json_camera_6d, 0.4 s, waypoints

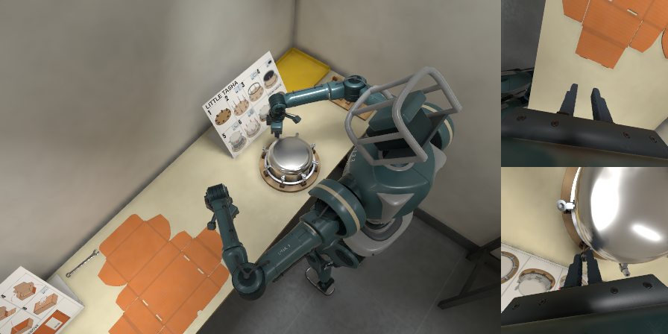R 119 -151 1529, 6 48 88, -9 88 -47, 10. L -94 190 1292, 6 49 87, -85 -44 30, 26. Base. Camera 1381, -6 -48 -88
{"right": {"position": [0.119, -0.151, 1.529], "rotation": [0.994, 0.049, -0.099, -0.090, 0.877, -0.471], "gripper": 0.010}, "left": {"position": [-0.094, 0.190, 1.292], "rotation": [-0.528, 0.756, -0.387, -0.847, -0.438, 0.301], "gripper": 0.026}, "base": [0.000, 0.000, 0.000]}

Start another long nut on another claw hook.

{"right": {"position": [0.119, -0.148, 1.534], "rotation": [0.808, 0.489, -0.328, -0.585, 0.729, -0.356], "gripper": 0.000}, "left": {"position": [-0.094, 0.190, 1.292], "rotation": [-0.528, 0.756, -0.387, -0.847, -0.438, 0.301], "gripper": 0.026}, "base": [0.000, 0.000, 0.000]}
